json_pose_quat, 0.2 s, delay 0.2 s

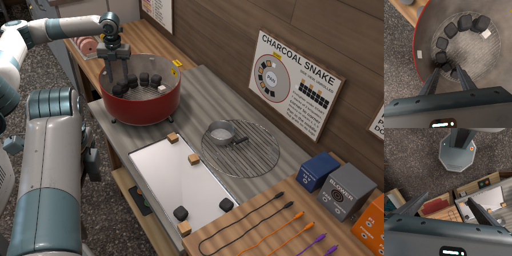R 380 -81 442, 0 0 -100, 0 100 0, 128. L 292 693 202, 1 0 -100, 100 -4 1, 54. Base. Camera 578 -454 1034, 3 72 -70, 100 -1 3
{"right": {"position": [0.380, -0.081, 0.442], "rotation": [0.000, 0.000, 1.000, -0.001], "gripper": 0.128}, "left": {"position": [0.292, 0.693, 0.202], "rotation": [0.001, 0.720, 0.694, 0.003], "gripper": 0.054}, "base": [0.000, 0.000, 0.000]}

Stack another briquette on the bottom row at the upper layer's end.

{"right": {"position": [0.380, -0.081, 0.441]}, "left": {"position": [0.353, 0.601, 0.241], "rotation": [0.000, 0.683, 0.730, -0.001]}}
